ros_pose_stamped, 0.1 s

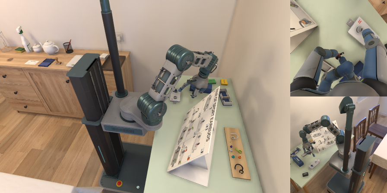R 418 224 80, -21 3 -98, 13 99 1, 11, tips 0 -16 157, 93 0 158, 0 14 158, 24 0 99. Base. Camera 319 -704 864, -18 73 -66, 98 20 -5
pose: {position: {x: 0.4184, y: 0.2242, z: 0.0797}, orientation: {x: -0.065, y: -0.992, z: -0.010, w: 0.105}}
gripper: {position: 0.0112}
thumb: {thumb_x: 0.0000, thumb_y: -0.0158, thumb_z: 0.1573}
index: {index_x: 0.0932, index_y: 0.0000, index_z: 0.1576}
middle: {middle_x: 0.0000, middle_y: 0.0144, middle_z: 0.1579}
ring: {ring_x: 0.0236, ring_y: 0.0000, ring_z: 0.0986}
base: {forward: 0.0000, left: 0.0000, turn_left: 0.000}

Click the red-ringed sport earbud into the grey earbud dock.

pose: {position: {x: 0.3840, y: 0.2319, z: 0.0789}, orientation: {x: 0.018, y: -0.994, z: 0.001, w: 0.112}}
gripper: {position: 0.0000}
thumb: {thumb_x: 0.0000, thumb_y: -0.0121, thumb_z: 0.1557}
index: {index_x: 0.0931, index_y: 0.0000, index_z: 0.1576}
middle: {middle_x: 0.0000, middle_y: 0.0074, middle_z: 0.1544}
ring: {ring_x: 0.0235, ring_y: 0.0000, ring_z: 0.0994}
base: {forward: 0.0001, left: 0.0000, turn_left: 0.000}
